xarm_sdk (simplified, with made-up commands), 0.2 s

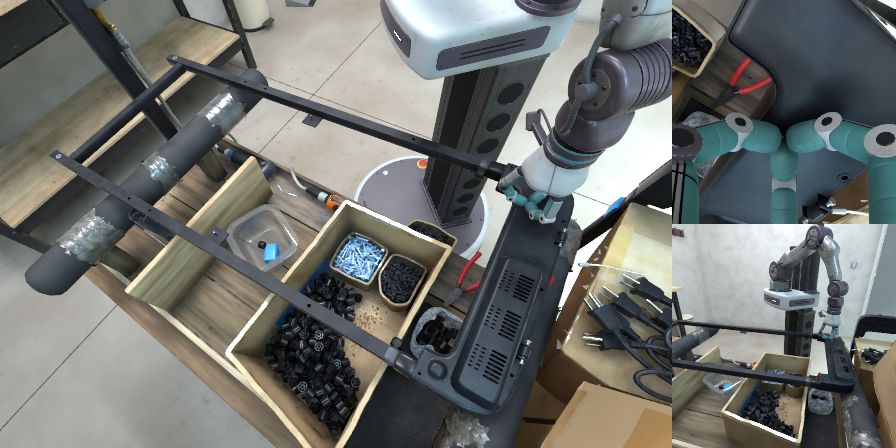R 20 391 194, 0 0 -100, -79 61 0, 2, tips 0 -9 110, 8 5 110, -5 3 110. Camera 318 612 659, 0 -50 -87, -97 19 -11
arm.set_servo_cartesian([20.1, 391.3, 194.4, -179.8, -0.2, -127.4])
arm.set_gripper_position(18)
arm.move_thumb(0.0, -9.4, 110.3)
arm.move_index(7.9, 4.6, 110.3)
arm.move_middle(-4.6, 2.6, 109.9)

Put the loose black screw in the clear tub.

arm.set_servo_cartesian([20.2, 390.4, 193.8, -179.8, -0.1, -127.4])
arm.set_gripper_position(0)
arm.move_thumb(0.0, -6.6, 108.8)
arm.move_index(5.9, 3.6, 109.2)
arm.move_middle(-2.6, 1.7, 108.9)
